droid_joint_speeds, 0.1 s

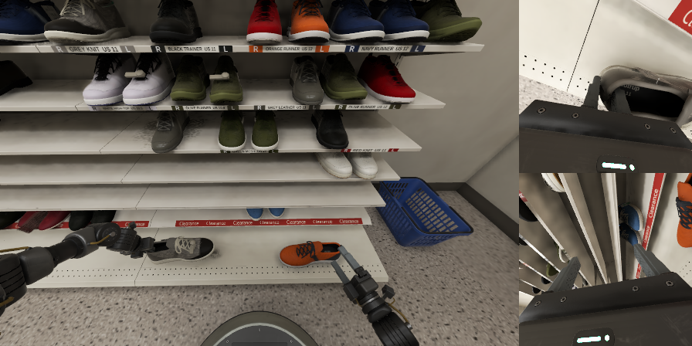R joints -12 53 -61 117 50 4 -64, 381 -273 456, 94 34 -7, -6 -4 -100, 95. L joints 41 54 -76 69 -40 -20 -76, 494 515 264, 25 6 -97, 21 -98 0, 19. Torso joints 371. Base. Head 0 42. Camera 134 0 1073, 74 0 -67, 0 -100 0

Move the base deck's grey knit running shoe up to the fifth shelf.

[0.02, 0.03, -0.17, 0.13, -0.33, 0.01, -0.23, 0.14, 0.06, 0.05, 0.04, 0.44, -0.17, 0.00, 0.03, 1.00, 0.000, 0.000, 0.000, 0.00, 0.00, 0.00]
